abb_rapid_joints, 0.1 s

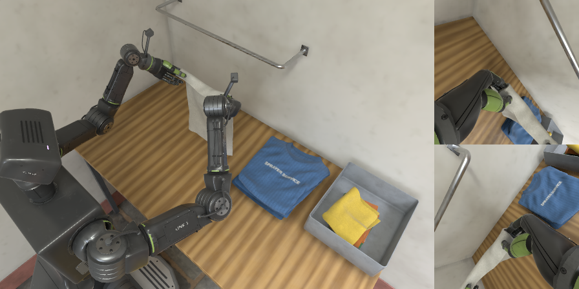R joints 74 14 -36 80 42 -85 124, 672 -43 1195, 44 82 -36, 57 -57 -59, 0, tips 15 42 122, 20 57 124, 3 58 125, -13 54 122, -28 55 110. L joints 66 17 -12 80 38 -94 103, 672 172 1188, 43 -82 -37, -56 -57 60, 0, tips 16 -43 123, 22 -57 125, 5 -56 124, -13 -52 121, -28 -53 109. Torso joints 438. Base. Camera 26 -589 1924, 48 43 -76, 67 -75 0
T_ROB_R: MoveAbsJ [74.2,14.4,-35.7,79.7,42.4,-85.1,123.8], vmax, fine, tool0;
T_ROB_R: g_MoveTo 0.2;
T_ROB_R: Set_thumb [14.8,42.4,121.8];
T_ROB_R: Set_index [20.4,57.5,124.5];
T_ROB_R: Set_middle [3.5,57.6,124.6];
T_ROB_R: Set_ring [-12.5,53.7,121.7];
T_ROB_R: Set_little [-27.6,55.3,109.6];
T_ROB_L: MoveAbsJ [66.5,17.0,-11.9,80.3,38.1,-94.3,103.2], vmax, fine, tool0;
T_ROB_L: g_MoveTo 0.0;
T_ROB_L: Set_thumb [15.6,-42.9,122.6];
T_ROB_L: Set_index [21.7,-56.7,125.0];
T_ROB_L: Set_middle [4.6,-56.1,124.5];
T_ROB_L: Set_ring [-13.0,-52.2,121.4];
T_ROB_L: Set_little [-27.6,-53.5,109.2];
Set_torso [437.7];
Set_base [0.0,0.0,0.0];

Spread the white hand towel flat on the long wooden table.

T_ROB_R: MoveAbsJ [76.1,13.5,-35.4,73.0,45.3,-87.2,120.6], vmax, fine, tool0;
T_ROB_R: g_MoveTo 0.0;
T_ROB_R: Set_thumb [16.9,54.0,117.1];
T_ROB_R: Set_index [20.8,50.0,122.0];
T_ROB_R: Set_middle [3.8,53.2,122.6];
T_ROB_R: Set_ring [-12.5,54.0,121.7];
T_ROB_R: Set_little [-27.5,55.3,109.6];
T_ROB_L: MoveAbsJ [69.7,15.2,-13.6,73.3,38.1,-96.4,102.8], vmax, fine, tool0;
T_ROB_L: Set_thumb [16.8,-56.0,117.3];
T_ROB_L: Set_index [20.6,-46.1,120.9];
T_ROB_L: Set_middle [4.7,-52.4,122.7];
T_ROB_L: Set_ring [-13.0,-52.2,121.5];
Set_base [0.2,0.2,0.0];
